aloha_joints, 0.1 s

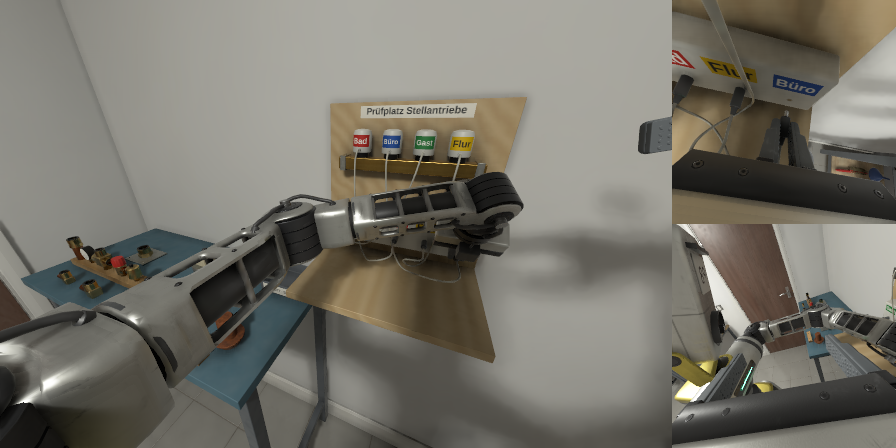R joints 75 31 -20 107 -49 83 -8, 310 -64 343, -28 93 -25, 96 25 -13, 110. L joints 89 13 -78 77 -130 89 69, 616 52 78, 61 11 -79, 17 -99 0, 12. Torso joints 434. Base. Camera 118 50 341, 77 49 -41, 54 -84 0
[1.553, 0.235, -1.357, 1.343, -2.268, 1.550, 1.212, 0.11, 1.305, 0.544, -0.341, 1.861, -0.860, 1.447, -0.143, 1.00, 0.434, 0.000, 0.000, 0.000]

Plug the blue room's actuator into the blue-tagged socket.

[1.557, 0.223, -1.356, 1.290, -2.267, 1.524, 1.180, 0.00, 1.305, 0.545, -0.341, 1.862, -0.859, 1.447, -0.143, 1.00, 0.434, 0.000, 0.000, 0.000]
